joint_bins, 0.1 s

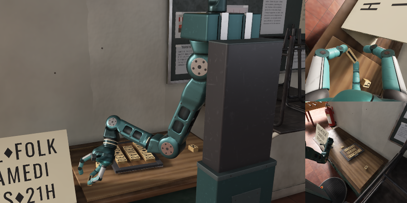R joints -36 14 92 38 -108 30, 373 351 83, 25 56 -79, 95 2 31, 50, tips 0 -34 153, 26 15 151, -31 18 153. Torso joints 697. Base. Camera -847 669 765, 86 -43 -28, -45 -89 1

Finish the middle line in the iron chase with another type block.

135 130 125 128 128 129 61 128 128 128 128 128 128 128 128 128 128 128 128 128
